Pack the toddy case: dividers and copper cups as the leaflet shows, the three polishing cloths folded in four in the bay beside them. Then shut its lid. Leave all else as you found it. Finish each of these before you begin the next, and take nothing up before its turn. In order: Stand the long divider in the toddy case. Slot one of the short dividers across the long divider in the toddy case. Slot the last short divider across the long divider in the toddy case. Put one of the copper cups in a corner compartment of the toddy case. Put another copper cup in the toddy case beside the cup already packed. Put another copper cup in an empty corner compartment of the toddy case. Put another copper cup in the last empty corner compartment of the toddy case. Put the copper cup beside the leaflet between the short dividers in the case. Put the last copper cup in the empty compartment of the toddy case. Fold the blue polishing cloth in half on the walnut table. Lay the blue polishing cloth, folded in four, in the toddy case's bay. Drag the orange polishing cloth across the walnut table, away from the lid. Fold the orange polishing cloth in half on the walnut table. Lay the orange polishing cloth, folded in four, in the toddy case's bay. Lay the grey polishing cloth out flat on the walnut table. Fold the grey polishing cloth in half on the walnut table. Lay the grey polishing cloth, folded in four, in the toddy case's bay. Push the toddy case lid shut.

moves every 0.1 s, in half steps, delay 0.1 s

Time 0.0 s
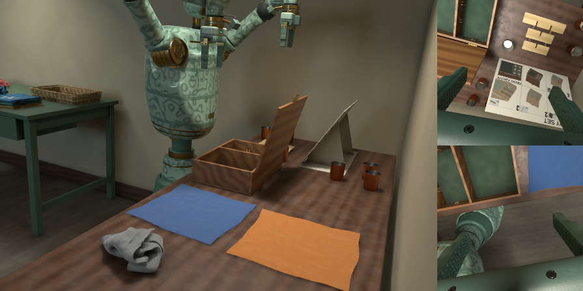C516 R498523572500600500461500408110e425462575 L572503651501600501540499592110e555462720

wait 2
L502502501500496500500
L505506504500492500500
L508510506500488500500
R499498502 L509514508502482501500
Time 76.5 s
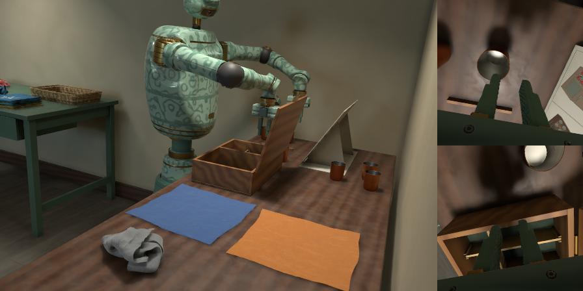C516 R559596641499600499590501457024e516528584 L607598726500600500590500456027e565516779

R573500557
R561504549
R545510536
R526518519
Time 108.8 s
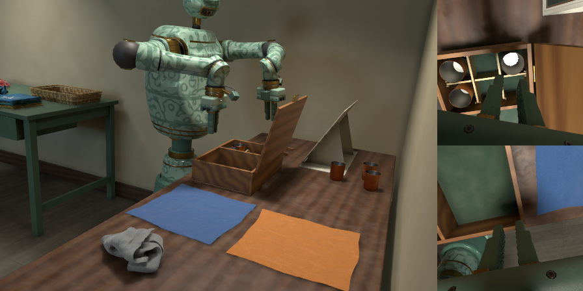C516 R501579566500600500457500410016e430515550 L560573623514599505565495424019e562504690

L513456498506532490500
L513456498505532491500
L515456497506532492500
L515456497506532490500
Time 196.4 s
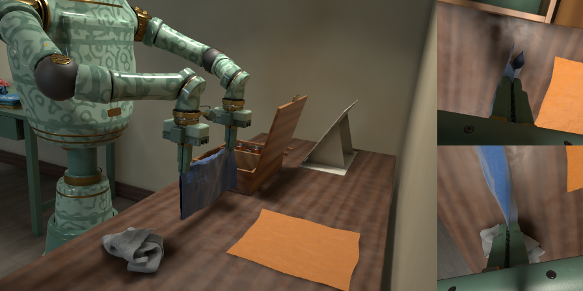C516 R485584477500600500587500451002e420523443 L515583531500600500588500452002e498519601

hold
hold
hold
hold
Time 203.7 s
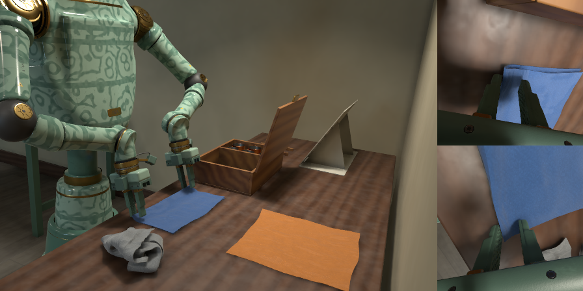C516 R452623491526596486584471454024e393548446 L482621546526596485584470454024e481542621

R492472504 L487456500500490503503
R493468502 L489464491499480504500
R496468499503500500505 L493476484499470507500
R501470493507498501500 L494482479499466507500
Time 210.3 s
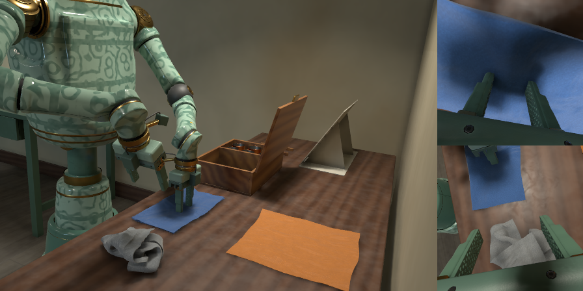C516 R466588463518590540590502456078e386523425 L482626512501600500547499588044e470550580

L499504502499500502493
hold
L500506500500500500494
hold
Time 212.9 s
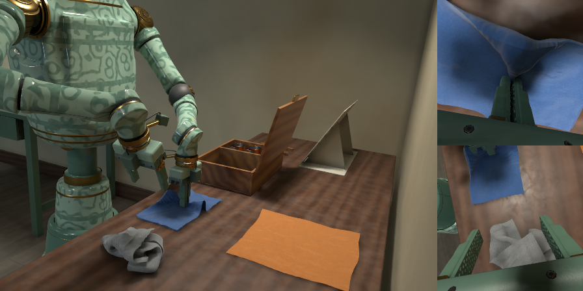C516 R466588463518590540590502456078e386523425 L483621512500600500547500588003e472550581

L499452502
L499450502
L499450502
L500450500
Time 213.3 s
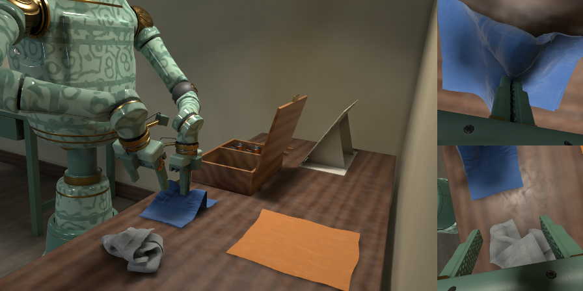C516 R466588463518590540590502456078e386523425 L482611512500600500547500588003e475548583

L500450500
L500450500
L499450502
L499450502
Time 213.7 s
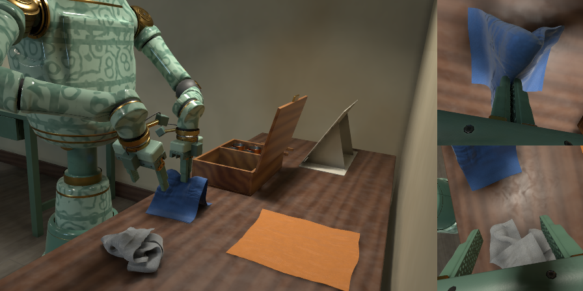C516 R466588463518590540590502456078e386523425 L483601512501600500547500588003e478545584

L497450500
L498450499
L500450500
L500450500
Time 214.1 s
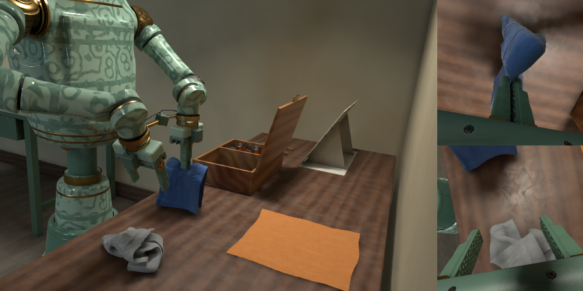C516 R466588463518590540590502456078e386523425 L482591511501600500547500588003e482542584

L499452502
L499456502
L499462502
L497472500
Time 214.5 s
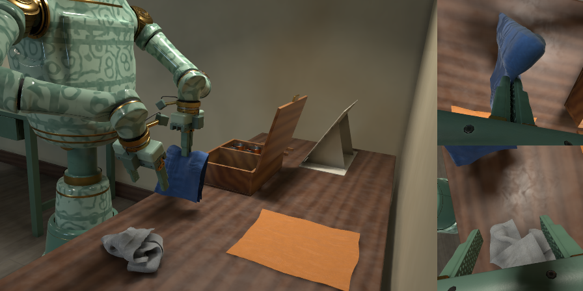C516 R466588463518590540590502456078e386523425 L482582512501600500547500588003e485537583

L500482500
L500492500
L500496500
hold
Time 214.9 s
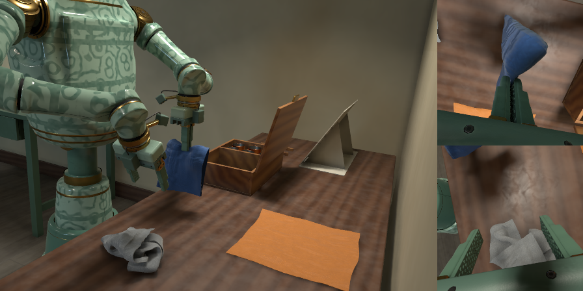C516 R466588463518590540590502456078e386523425 L483579512500600500547500588003e486535583

hold
hold
hold
hold
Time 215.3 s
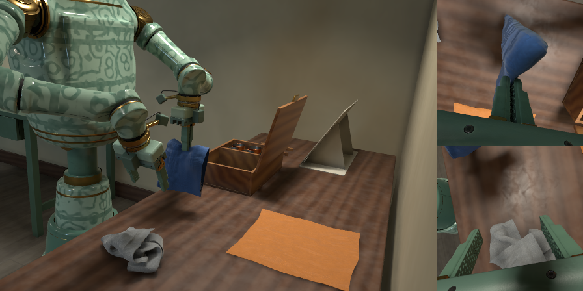C516 R466588463518590540590502456078e386523425 L483579512501600500547500588003e486535583

hold
hold
hold
hold
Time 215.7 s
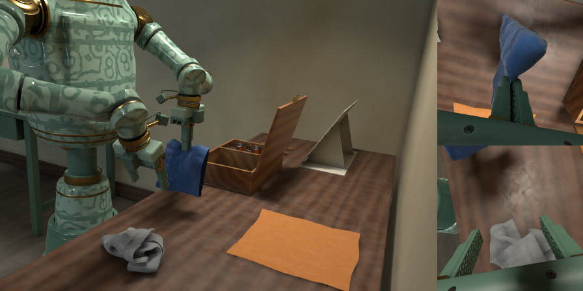C516 R466588463518590540590502456078e386523425 L483579511501600500547500588003e486535583

hold
hold
hold
hold
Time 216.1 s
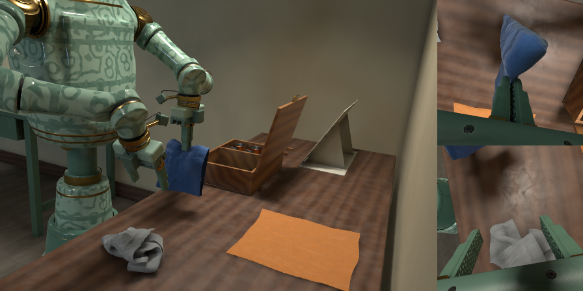C516 R466588463518590540590502456078e386523425 L483579511500600500547500588003e486535583

hold
hold
hold
hold
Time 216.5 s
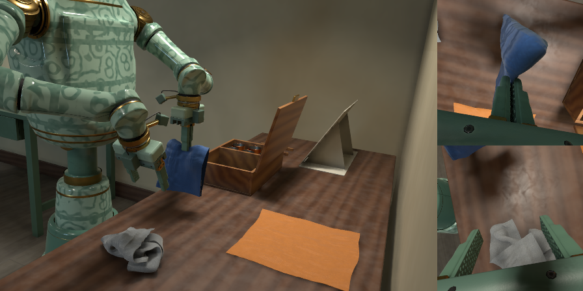C516 R466588463518590540590502456078e386523425 L483579511500600500547500588003e486535583

hold
hold
hold
hold
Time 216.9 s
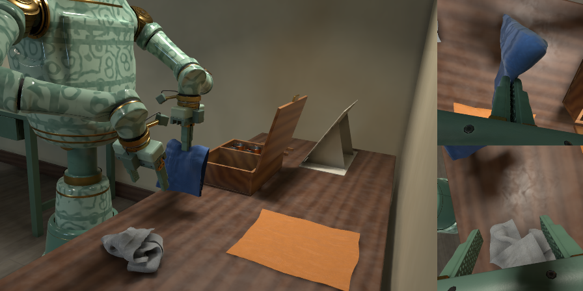C516 R466588463518590540590502456078e386523425 L483579512501600500547500588003e486535583

L502492507
L507484514
L512474523499498502500
L515468529
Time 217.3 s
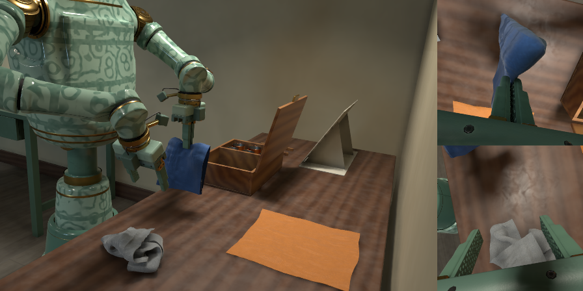C516 R466588463518590540590502456078e386523425 L484576514500600500546500589003e488533585

L518462534502498501500
L520460535502498501500
L521460537e520476535
L523462541500498500500e517478536
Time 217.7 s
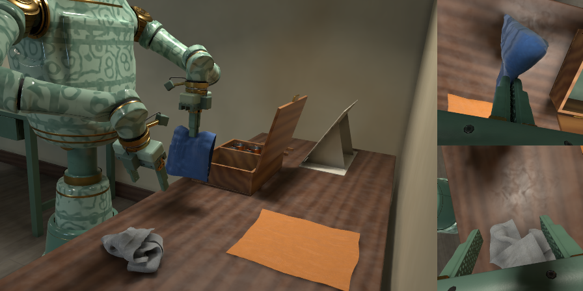C516 R466588463518590540590502456078e386523425 L488568521500600500545500589003e493528592

L526470543500498500500
L526480546500498500500
L529492549
L531496550
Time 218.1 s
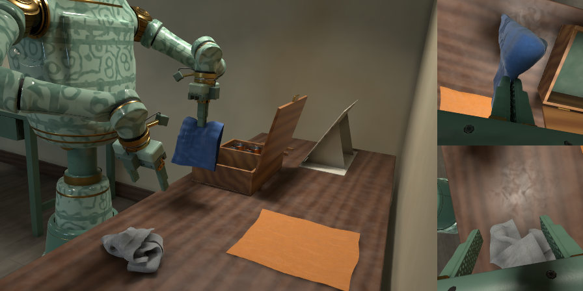C516 R466588463518590540590502456078e386523425 L493564529500600499544501590003e495525599

L531500553e498502548
L530500552e495504549
L530500552e494500547
L531498553e494498547
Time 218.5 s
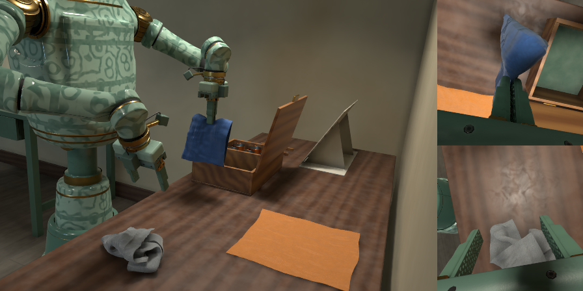C516 R466588463518590540590502456078e386523425 L501564541499600499544501590003e495525612

L531500553
L531500553
L531500553
L531498553
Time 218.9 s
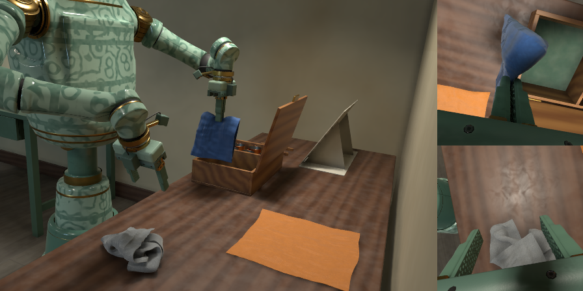C516 R466588463518590540590502456078e386523425 L507564552499600500544501590003e494524621

L531500553
L530502552e486500538
L526508543e485508530
L520520532
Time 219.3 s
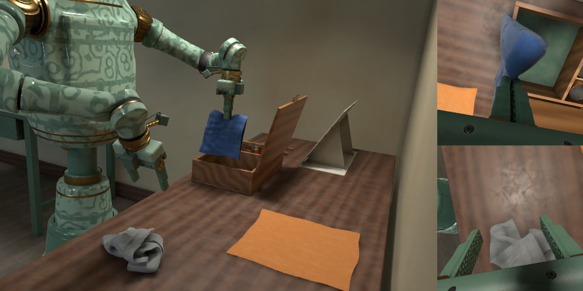C516 R466588463518590540590502456078e386523425 L514565562499600500544501590003e491524629

L512534520501500498500
L506546508
L500556500
L497558497
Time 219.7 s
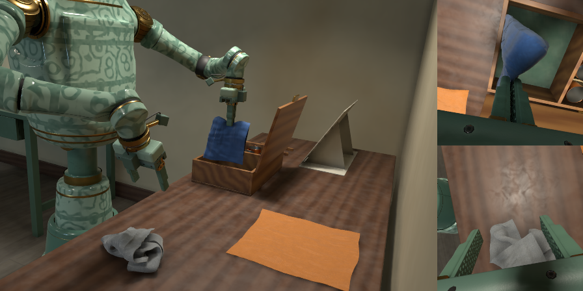C516 R466588463518590540590502456078e386523425 L515574564499600500544500590003e488529630

L498552499
L498544499
L498532499
L498520499
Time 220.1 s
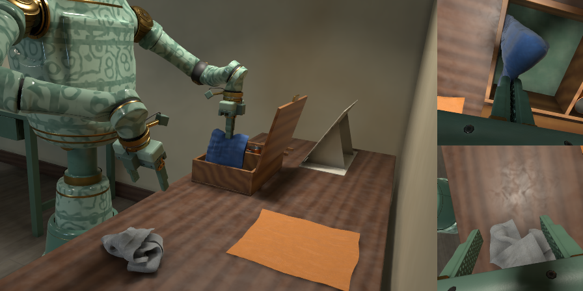C516 R466588463518590540590502456078e386523425 L515583564499600500544500590003e485534629

L498510499
Le494508498
hold
hold
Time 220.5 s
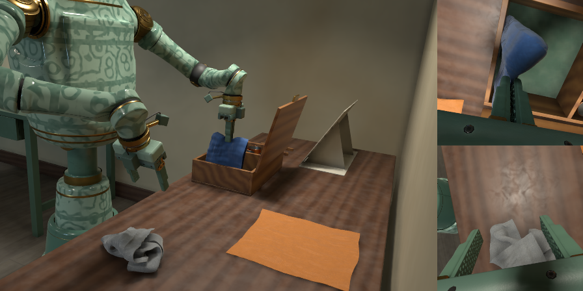C516 R466588463518590540590502456078e386523425 L515585564499600500544500590003e484535629

hold
hold
hold
hold
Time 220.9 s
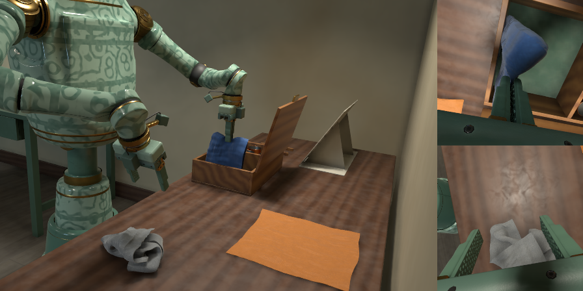C516 R466588463518590540590502456078e386523425 L515585564499600500544500590003e484535629

hold
hold
hold
hold
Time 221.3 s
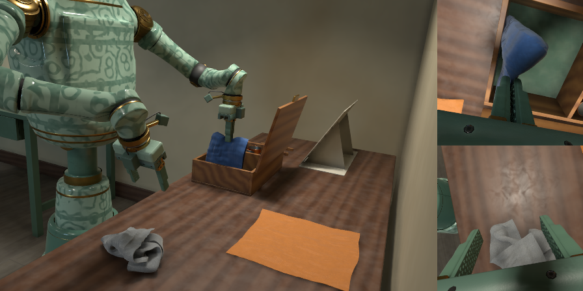C516 R466588463518590540590502456078e386523425 L515585564499600500544500590003e484535629

hold
hold
hold
hold
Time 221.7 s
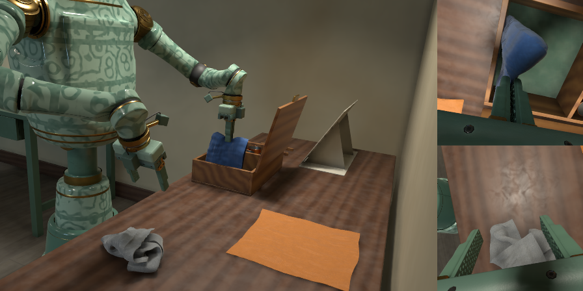C516 R466588463518590540590502456078e386523425 L515585564499600500544500590003e484535629

hold
hold
hold
hold
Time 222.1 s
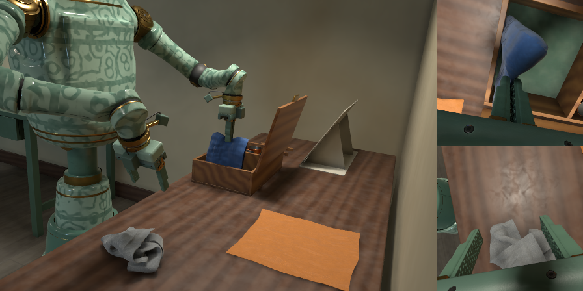C516 R466588463518590540590502456078e386523425 L515585564499600500544500590003e484535629

hold
hold
hold
hold
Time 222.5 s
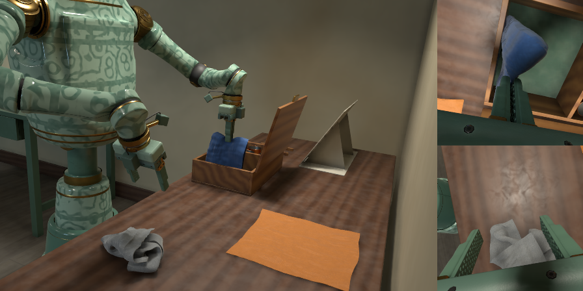C516 R466588463518590540590502456078e386523425 L515585564499600500544500590003e484535629

hold
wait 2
L500504503
L503510505
L504518508
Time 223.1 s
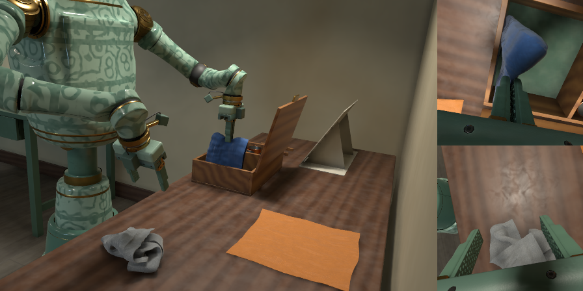C516 R466588463518590540590502456078e386523425 L515586564499600500544500590003e484536629

L504524511
L507528514
L509528518
L510528519
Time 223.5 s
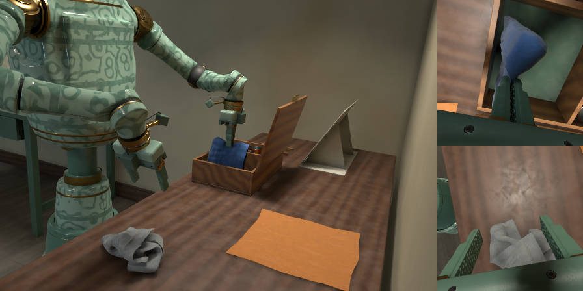C516 R466588463518590540590502456078e386523425 L517592567499600500544500590003e482538630

L510526522
L509526521
L510526522
L509526523
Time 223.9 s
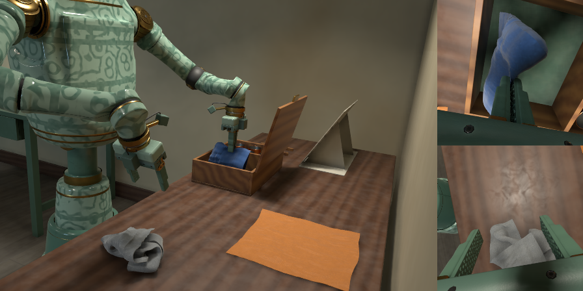C516 R466588463518590540590502456078e386523425 L519597571499600500544500590003e480539632

L509526523
L510524522
L510526522
L510526522
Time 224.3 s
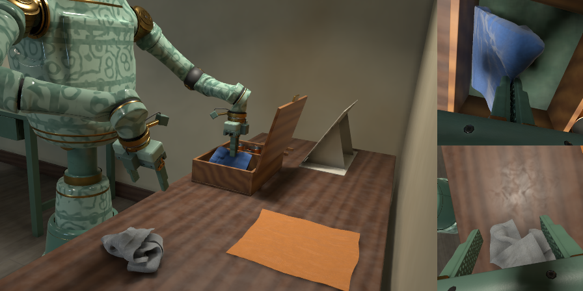C516 R466588463518590540590502456078e386523425 L521603576499600500544500590003e478540633

L510526522
L510526522
L509526523
L510524522
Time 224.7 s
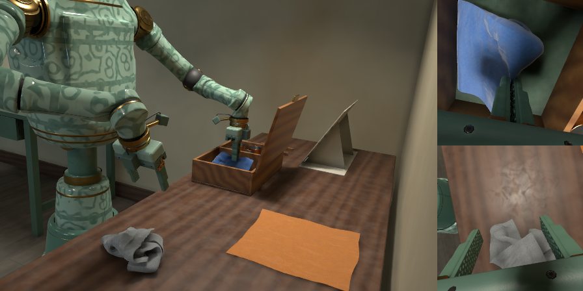C516 R466588463518590540590502456078e386523425 L523608580499600500544501590003e477540634

L510524522
L510526522
L509526523
L509526523
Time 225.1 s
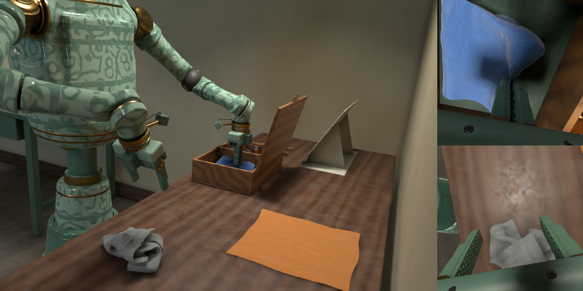C516 R466588463518590540590502456078e386523425 L525614585499600500544501590003e476542634

L510526522500500497500
L510526522
L510522522
L510518522
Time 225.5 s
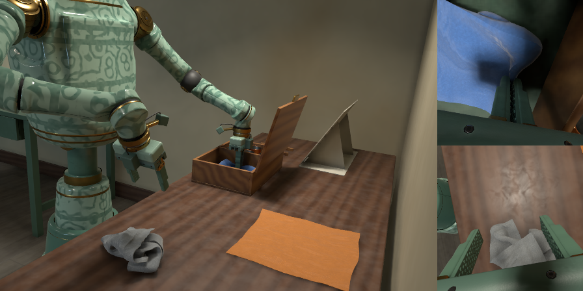C516 R466588463518590540590502456078e386523425 L528619590499600500544500590003e475542634

L509512521
L507508516
L505504512
hold
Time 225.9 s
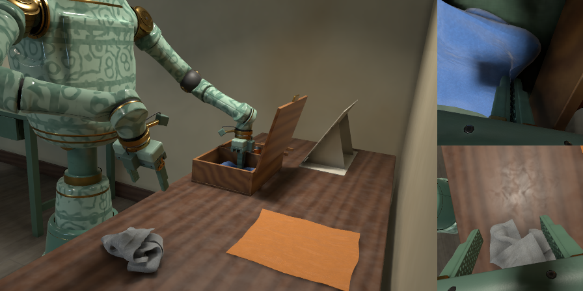C516 R466588463518590540590502456078e386523425 L529621593500600500544500590003e475542634

L500500503
hold
hold
L500500500500498500517
hold
